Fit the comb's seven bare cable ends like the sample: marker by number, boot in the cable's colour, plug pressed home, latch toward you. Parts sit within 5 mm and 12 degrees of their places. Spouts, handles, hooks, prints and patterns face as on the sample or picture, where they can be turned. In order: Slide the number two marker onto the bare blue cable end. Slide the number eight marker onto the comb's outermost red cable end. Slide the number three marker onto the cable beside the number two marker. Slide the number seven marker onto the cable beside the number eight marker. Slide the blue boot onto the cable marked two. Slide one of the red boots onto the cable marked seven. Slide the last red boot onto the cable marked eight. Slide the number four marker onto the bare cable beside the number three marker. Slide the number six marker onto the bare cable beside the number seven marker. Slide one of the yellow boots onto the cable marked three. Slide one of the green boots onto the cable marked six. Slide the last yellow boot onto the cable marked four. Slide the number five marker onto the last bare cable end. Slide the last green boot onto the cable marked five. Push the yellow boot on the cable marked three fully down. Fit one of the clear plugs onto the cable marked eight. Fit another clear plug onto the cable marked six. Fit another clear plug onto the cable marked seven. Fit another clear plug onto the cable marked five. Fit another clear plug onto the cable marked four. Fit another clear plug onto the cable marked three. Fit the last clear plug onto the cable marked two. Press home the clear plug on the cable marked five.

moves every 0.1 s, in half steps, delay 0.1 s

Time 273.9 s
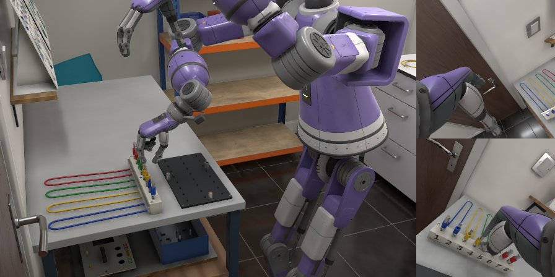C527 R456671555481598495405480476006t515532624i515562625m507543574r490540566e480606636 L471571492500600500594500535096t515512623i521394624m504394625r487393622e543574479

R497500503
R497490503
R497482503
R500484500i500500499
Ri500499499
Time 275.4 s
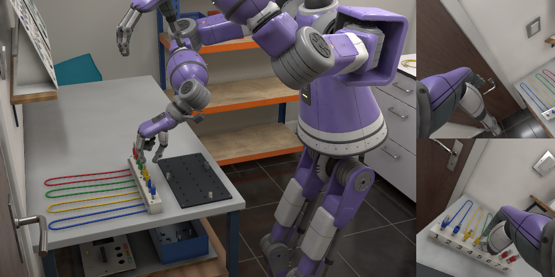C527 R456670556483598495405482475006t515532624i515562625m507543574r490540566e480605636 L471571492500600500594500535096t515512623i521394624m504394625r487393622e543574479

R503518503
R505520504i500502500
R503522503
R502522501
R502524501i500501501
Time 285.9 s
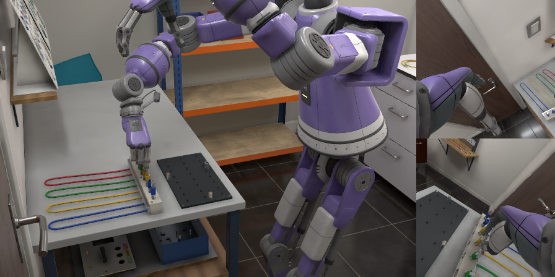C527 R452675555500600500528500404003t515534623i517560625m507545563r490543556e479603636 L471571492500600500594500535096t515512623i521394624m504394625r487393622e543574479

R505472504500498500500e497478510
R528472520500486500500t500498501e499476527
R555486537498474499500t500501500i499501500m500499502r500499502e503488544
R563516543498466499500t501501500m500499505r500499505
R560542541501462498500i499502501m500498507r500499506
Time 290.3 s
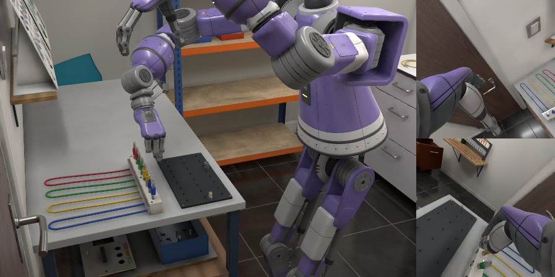C527 R462669558500600500539500408000t515535624i517556625m506544567r490541558e479599642 L471571492500600500594500535096t515512623i521394624m504394625r487393622e543574479

R469498449500514500500r500501499e496502451
R481500472499508502500e500502469
R492500488499504502500m500501498r500501499
hold
hold
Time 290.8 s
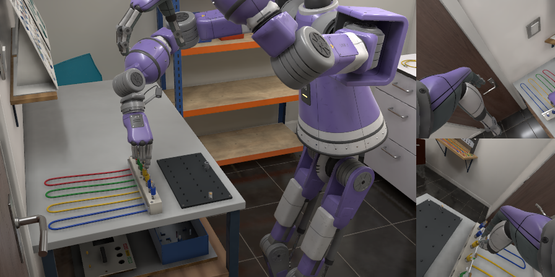C527 R455668546500600500528500404000t515535624i517556625m506545563r490542556e478599630 L471571492500600500594500535096t515512623i521394624m504394625r487393622e543574479

hold
R500502500
R503506500
R503510500
R500512500
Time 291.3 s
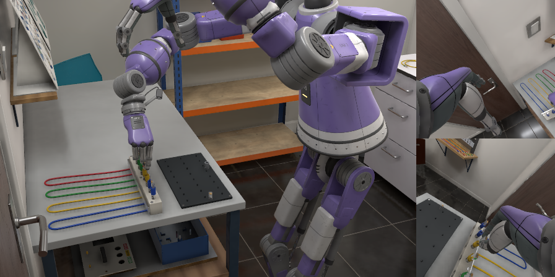C527 R455669546500600500528500404000t515535624i517556625m506545562r490542556e478599630 L471571492500600500594500535096t515512623i521394624m504394625r487393622e543574479

R500512500
R500512500
hold
R500502500
hold
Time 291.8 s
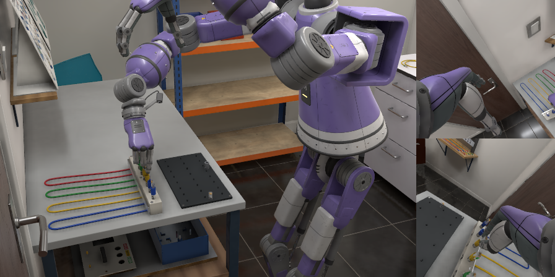C527 R455672546500600500528500404000t515535624i517556625m506545562r490542556e479601630 L471571492500600500594500535096t515512623i521394624m504394625r487393622e543574479

hold
R500504500499500502500t504515495i502486495r500501500
R500508500499498504500
R500510500498494506500
R502510501497492507500
R499510502501506498500t501516494i502486494
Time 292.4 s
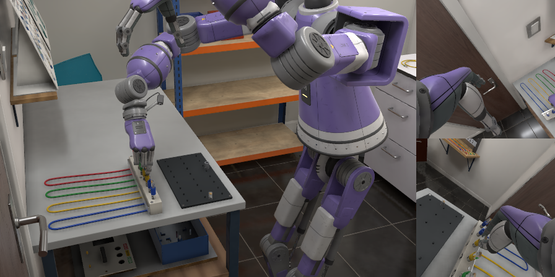C527 R455673546497600498531500405000t517535624i517556625m506545562r490543556e479602630 L471571492500600500594500535096t515512623i521394624m504394625r487393622e543574479

R499512502504518488500
R500512500501504498500
R500512500498486509500
R500512500500494503500
R497508500502510491500
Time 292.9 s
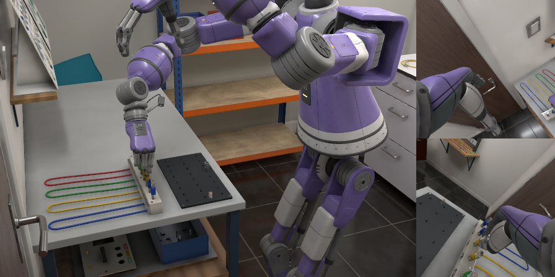C527 R455675546496600499531500405000t516536624i516556625m506545562r490543556e479603630 L471571492500600500594500535096t515512623i521394624m504394625r487393622e543574479

R497500500502508491500
R500492500501498498500
hold
R498494499500498500500
hold
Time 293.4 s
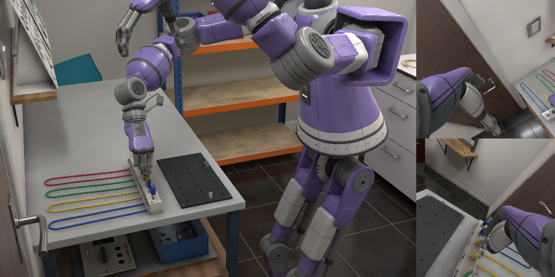C527 R455674546500600500528500404000t516536624i516556625m506545562r490543556e479603630 L470571492500600500594500535096t515512623i521394624m504394625r487393622e543574479

hold
R498502499500492500500t502518493i503483493
R497508500500488500500t502521492i504480491
R500510500500506500500e499496502
R502512501500522500500i504479491
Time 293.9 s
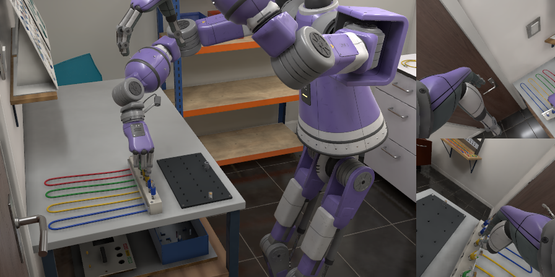C527 R455675546500600500533500406000t517536624i516556625m506545562r490543556e479604628 L471571492500600500594500535096t515512623i521394624m504394625r487393622e543574479

R502512501500506500500t501522491i504480491
R499512502500486500500
R500514500501492498500
R502514501501508498500
hold
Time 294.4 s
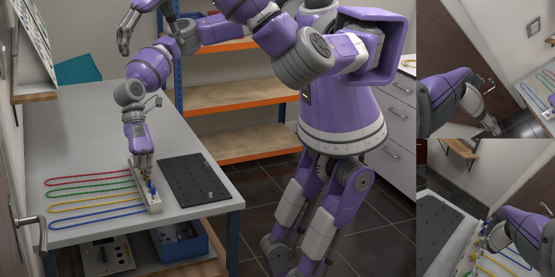C527 R455675546500600499529499404000t516535624i516555625m506545562r490543556e479604629 L471571492500600500594500535096t515512623i521394624m504394625r487393622e543574479

R500512503502498501500
R499504502
R499498502
R499496502
hold
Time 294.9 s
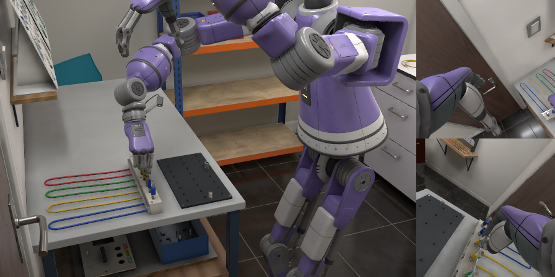C527 R455675546500600500528500404000t516536624i516556625m506545562r490543556e479603629 L471571492500600500594500535096t515512623i521394624m504394625r487393622e543574479

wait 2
Rt501516494i503484494
Rt500506498i501495498
Rt500499500i500501500
R500500500t500499500
Rt500498500i500501500
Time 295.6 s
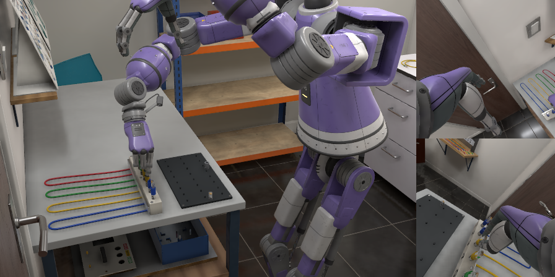C527 R455674546500600500528500404001t516535624i516557625m506545562r490543556e479603630 L471571492500600500594500535096t515512623i521394624m504394625r487393622e543574479

Rt500498500i500501500
Rt500498500
Rt500499500
R502498501
R500484500
R506472499i499502500m500500502r500499502
R535474495500508500500e495466519
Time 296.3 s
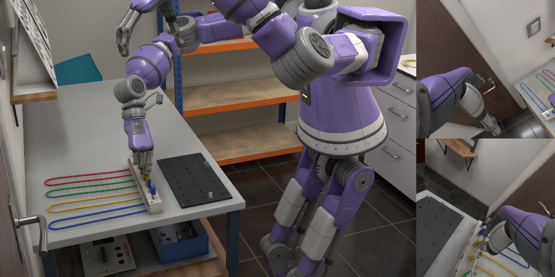C527 R455673546500600500528500404005t516532624i516559625m506545562r490543556e479602630 L471571492500600500594500535096t515512623i521394624m504394625r487393622e543574479

R566484489501518498500r500498504e494456523
R587498485500522500500t499499501i500501500m500498505r500499505e495452516
R595512484500524500500i500501500m500499504r500499506
R587518485500524500500i500501500m500499507r500499505e497456482
R584524488500524497500m500500505r500499504e498486483
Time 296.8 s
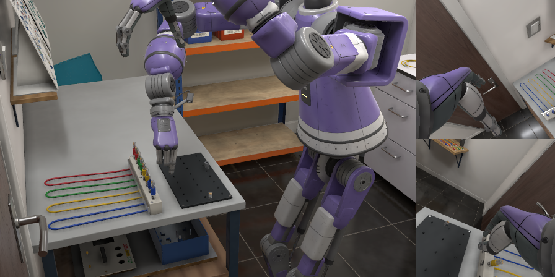C527 R475671543499600500511501401007t515531625i516562625m506543568r490541563e477591633 L471571492500600500594500535096t515512623i521394624m504394625r487393622e543574479

R583526487500524497500m500500505e501528493
R587526485500524497500
R571520485498522499500m500500502
R549514491499516502500
R525508495499510502500
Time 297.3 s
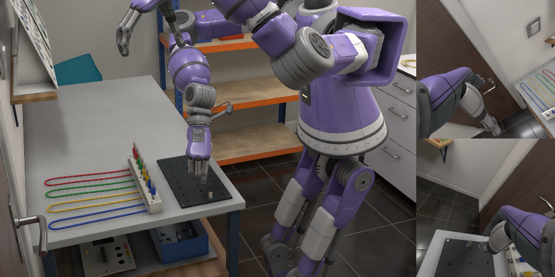C527 R494677541501600500492501400007t515531625i516562625m506543573r490540566e478598631 L471571492500600500594500535096t515512623i521394624m504394625r487393622e543574479

R510504498
hold
hold
R502516504500502500500
R504532508
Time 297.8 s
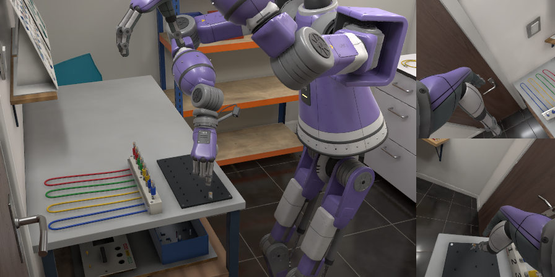C527 R498678540500600500488500401007t515531625i516562625m507543574r490540566e479602631 L471571492500600500594500535096t515512623i521394624m504394625r487393622e543574479

R504544508500504500500
R504548508
R503542505
R502528501t500504500i500497500
Rt500506500i501495500
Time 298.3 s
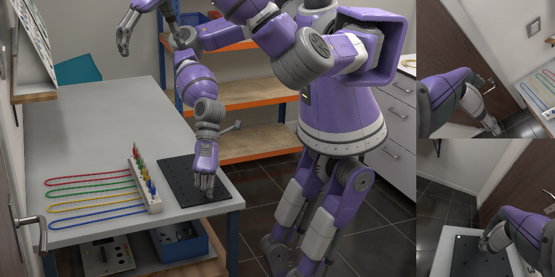C527 R499689542500600500485500401007t515531625i516562625m507543574r490540566e481611632 L471571492500600500594500535096t515512623i521394624m504394625r487393622e543574479

R500504500t500506500e498496496
Rt500506500i501495500
Ri500496500
Rt500505498i500495498
Rt501510496i501491496m500500497r500500497
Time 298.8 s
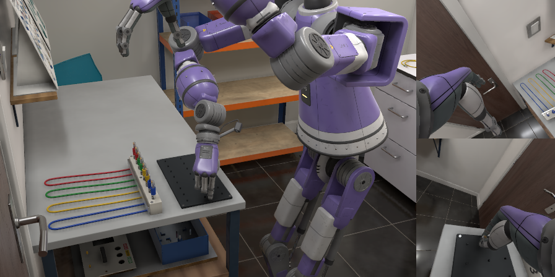C527 R499690542500600500486500401000t515537625i516557626m507543574r490540566e481611631 L471571492500600500594500535096t515512623i521394624m504394625r487393622e543574479

Rt501514494i502487494
R500496500i502488495m500500497r500500497
R500480500i502488496m500500497r500500497
R496458499500506500500m500500497
R480438499500530500500m500500497r500500497
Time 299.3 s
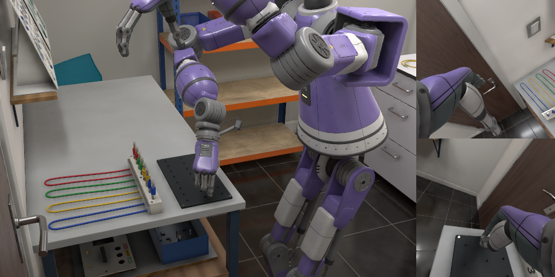C527 R499689542500600500486500401000t515538624i516557625m507543570r490540562e481610631 L471571492500600500594500535096t515512623i521394624m504394625r487393622e543574479

R458430497500556500500
R436440497500568500500t502512496i502487495m500500497r500501497e498490496
R418456496500570500500e497488485
R407464494500570500500
R409472495501570498500m500500497r500501498
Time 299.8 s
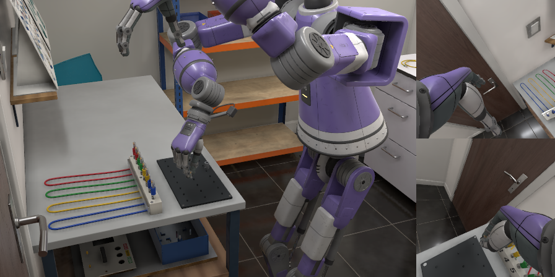C527 R483672541500600500436500423000t515538624i516557625m507544566r490541558e480607632 L471571492500600500594500535096t515512623i521394624m504394625r487393622e543574479

R407480494502570501500
R409488495502566501500e502498453
R423494497502554501500m500501499r500501499e503496458
R444500496500536503500e504500470
R473504499
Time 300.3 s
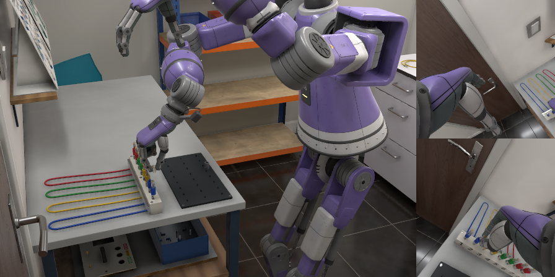C527 R460668539501600500404501471000t515538624i516557625m507544563r490543556e480606622 L471571492500600500594500535096t515512623i521394624m504394625r487393622e543574479

R493502499500504500500
R499500502
R500500500
hold
R503504497
R503508497
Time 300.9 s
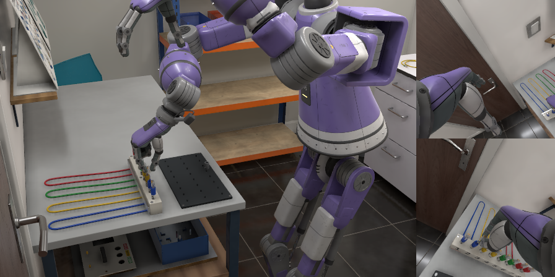C527 R458668539501600500403501475000t515538624i516557625m507545563r490543556e481607620 L471571492500600500594500535096t515512623i521394624m504394625r487393622e543574479

R501510498
R501510498
R500512500
R500512500
hold
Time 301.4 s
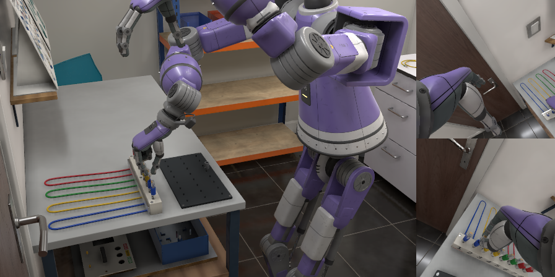C527 R458670539500600500403500475000t515538624i516557625m507545563r490543556e481608620 L471571492500600500594500535096t515512623i521394624m504394625r487393622e543574479

hold
hold
R500504500t503514495i503485494
R500508500t503515495
R502510501
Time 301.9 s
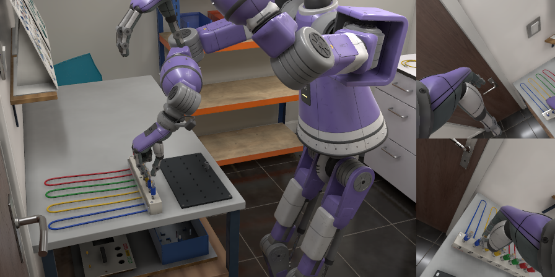C527 R458672539500600500403500475000t515538624i516556625m507545563r490543556e481609620 L471571492500600500594500535096t515512623i521394624m504394625r487393622e543574479

R502508501
R500510500500494500500
R498510499500492500500
R498510499500504500500
R500512500500516500500
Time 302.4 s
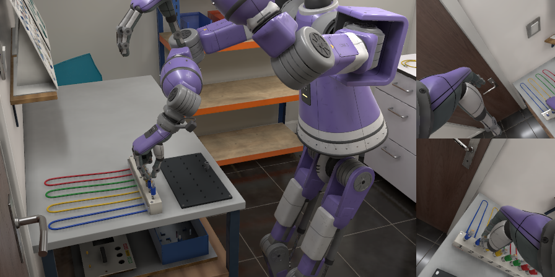C527 R458673539500600500404500472000t514537624i517555625m507545563r490543556e481610620 L471571493500600500594500535096t515512623i521394624m504394625r487393622e543574479

R500510500500508500500
R498508499500496500500
R498502499
R500496500
R500496500503498500500t504516494
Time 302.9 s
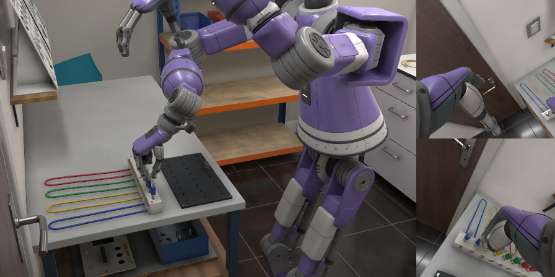C527 R458674539500600499403500476000t514537624i517555625m507545563r490543556e482611620 L471571493500600500594500535096t515512623i521394624m504394625r487393622e543574479

hold
R498498499500500500500
hold
Rt504518493i501485494
R498506499t505519493i502484494
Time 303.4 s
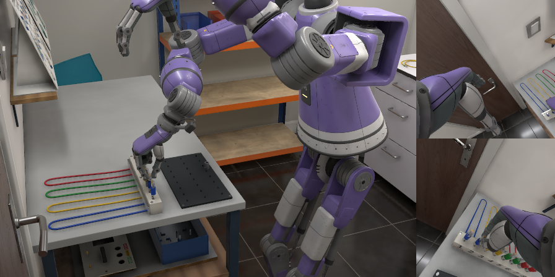C527 R458673539500600500403500475000t515537624i517556625m507545563r490543556e482610620 L471571492500600500594500535096t515512623i521394624m504394625r487393622e543574479

R498512499
R500514500e500500497
R503516500
R501516498
R498514499
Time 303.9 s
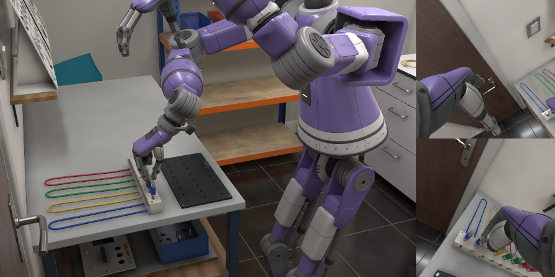C527 R458674539500600500403500475000t515537624i518555625m507545563r490543556e482610619 L471571493500600500594500535096t515512623i521394624m504394625r487393622e543574479

hold
R501512498
R501504498
R500496500
hold
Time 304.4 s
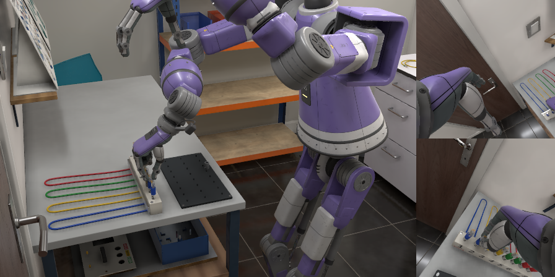C527 R458674539500600500403500475000t515537624i518555625m507545563r490543556e482610619 L471571492500600500594500535096t515512623i521394624m504394625r487393622e543574479

R501498498t506520493i501484493
hold
hold
Rt504515495i502488495
Rt501505499i501496499
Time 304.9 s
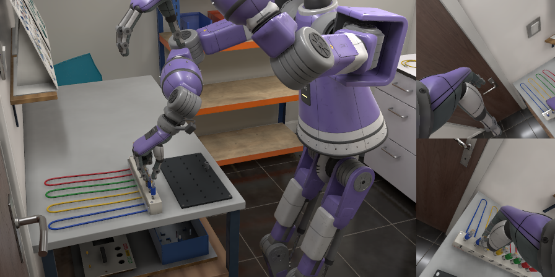C527 R458674539500600500403500475000t516538625i516556625m507545563r490543556e482610619 L471571492500600500594500535096t515512623i521394624m504394625r487393622e543574479

Rt500499500i500501500
Rt500499500i500501500
Rt500498500i500502500
Ri500502500
Rt500495499i499504499m500500502r500499502
Ri499504500m500499505r500499505
Rt500497499m500499504r500498507
Rt500499500m499499507r500498506
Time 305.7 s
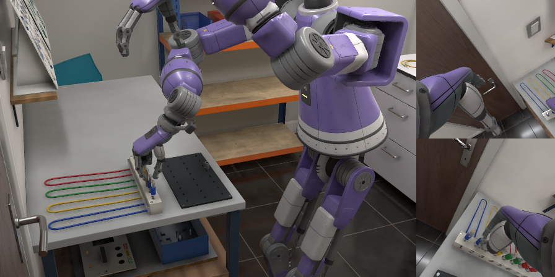C527 R458674539500600500403500475004t515533625i516560625m507545564r490542557e482610619 L471571492500600500594500535096t515512623i521394624m504394625r487393622e543574479

R500498500r500499505
R500484500m500500505
R499470502500496500500r500500502
R496470512500478500500m500500502
R491478524500460500500r500500501
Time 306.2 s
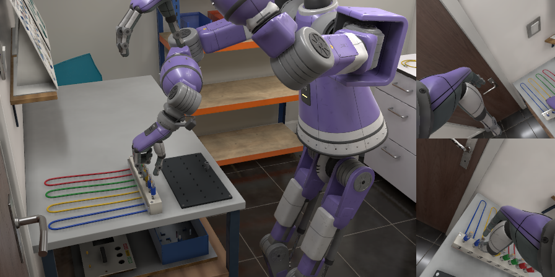C527 R458670539500600500403500474007t515531624i515562626m507543573r490540565e481608620 L471571492500600500594500535096t515512623i521394624m504394625r487393622e543574479

R489488532500446500500e491474572
R488498534498438499500e495474573
R488500534498434499500e499476568
R490502535500434500500e500476557
R491502534501434498500
